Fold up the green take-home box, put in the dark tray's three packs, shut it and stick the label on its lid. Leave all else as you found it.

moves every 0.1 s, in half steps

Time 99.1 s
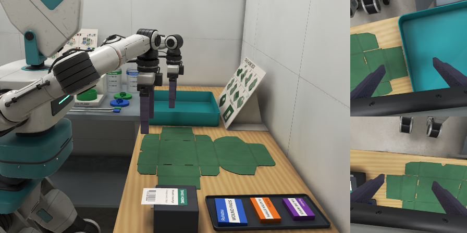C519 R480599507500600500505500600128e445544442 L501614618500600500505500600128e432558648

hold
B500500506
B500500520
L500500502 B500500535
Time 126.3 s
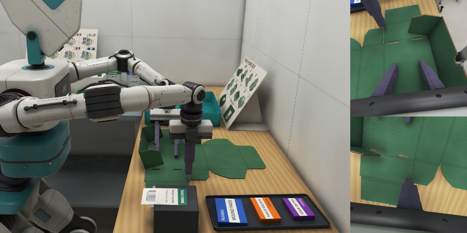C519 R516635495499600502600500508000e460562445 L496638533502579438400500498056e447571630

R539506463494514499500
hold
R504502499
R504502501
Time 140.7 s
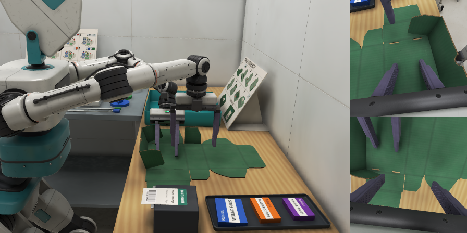C519 R518619514500600500600500504126e462556466 L496638533502579438400500497056e447570630

R506510485500474500460
R508516473502452500460
R508520467502442502460
R508520467500440502460
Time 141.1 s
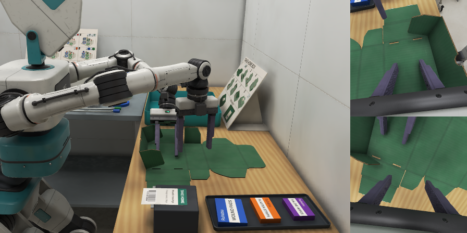C519 R519621510500600500594500534086e462558461 L496638533502579439400500497056e447570630

R510520469500438500460
R510520467500438500460
R508520469500440500460
R508520469500440500460
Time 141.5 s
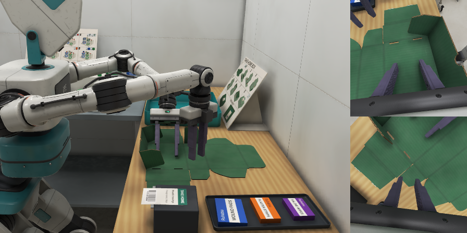C519 R521625503500600500569499573022e462561455 L496638533502579438400500497056e447570630

R508522469500440502478
R508526469500440502500
R508534471500440500500e499510480
R506542473500440500500
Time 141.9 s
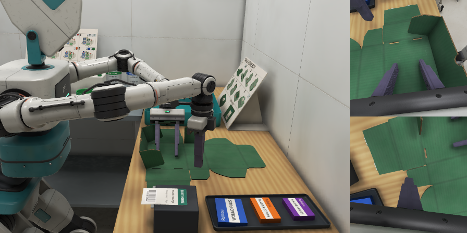C519 R522630496500600500529500596000e462564451 L496638533502579439400500497056e447570630

R503546476500444500500
R504548482500452500500
R504544488498472500500
R502536498500490502500
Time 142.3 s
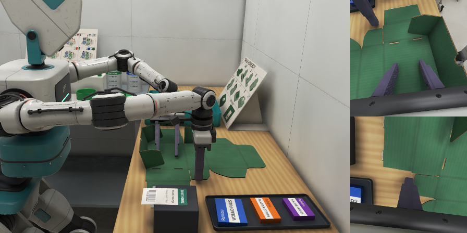C519 R522638492500600500497500600000e462568447 L496638533502579438400500497056e447570630

R502522500500498502500
R504510501
R503510506
R502510514
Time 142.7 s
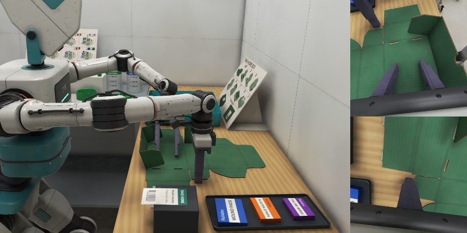C519 R522641492500600500495500600000e462569448 L496638533502579439400500497056e447570630

R503510521
R503510523
R502510518
hold
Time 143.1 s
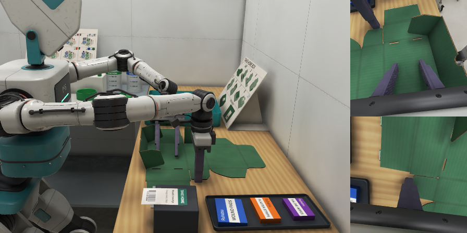C519 R522641494500600498495502600000e463569450 L496638533502579439400500497056e447570630

hold
hold
hold
R502502518
R501494522
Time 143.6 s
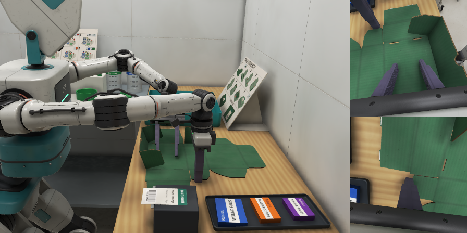C519 R522641494500600498495502600000e463569450 L496638533502579439400500497056e447570630

R501486524
R501480524
R499480524
R499482526
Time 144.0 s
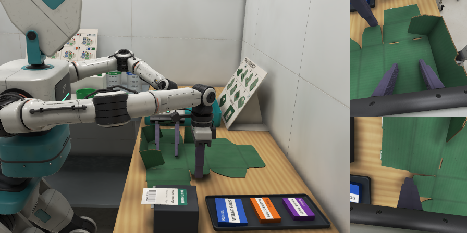C519 R522636495500600497495503600000e463567451 L497638533502579439400500497056e447570630

R498482528
R498484530
R499492526
hold
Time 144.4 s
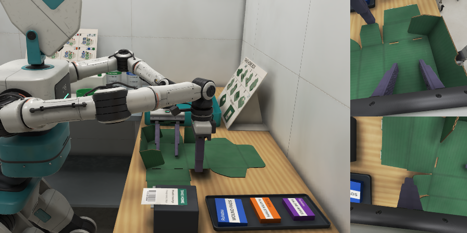C519 R522633496500600498496502600000e463565452 L497638533502579439400500497056e447570630

R499508520
hold
R499506522
R499494534
R499480552506498501500
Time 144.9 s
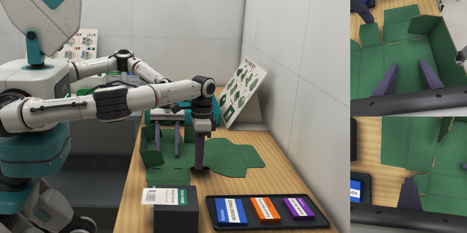C519 R522630498500600497496503600000e463565454 L497638533502579439400500497056e447570630

R498478576
R498490593
R499510585
R498526574
